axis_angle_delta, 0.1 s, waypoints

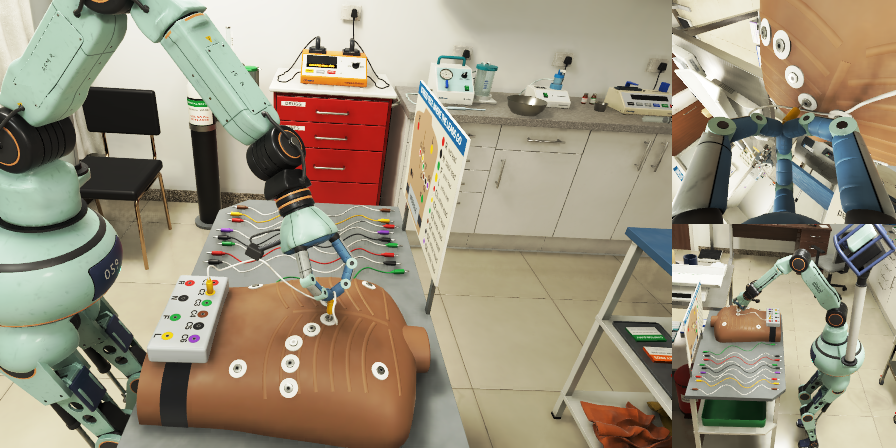R 570 -272 170, 41 -53 -74, 45 82 -35, 0, tips 0 -10 133, 7 3 131, -5 3 133. Base. Camera 538 -828 631, 5 86 -50, 100 -2 6

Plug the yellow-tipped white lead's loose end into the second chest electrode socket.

position: 0.8 0.2 0.0; rotation: -0.66 -0.31 0.68 0.1; gripper: 0.1; thumb: 0.0 0.6 -0.4; index: -0.7 -0.3 -0.4; middle: 0.9 -0.6 -0.7
base: 0.0 0.1 0.0
